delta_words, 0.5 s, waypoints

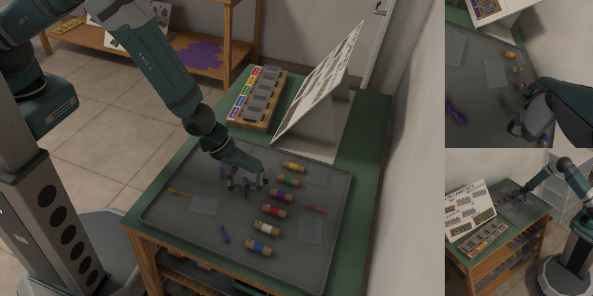R 61 668 556, -1 97 -25, 100 0 -3, 9, tips 18 30 106, 18 64 107, 7 43 74. Base. Camera 694, 0 68 73, 100 0 0

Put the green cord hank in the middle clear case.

R right 1 down 25 near 1 tipaway 0 close 2t500502500i500498500m500500499 B500500501
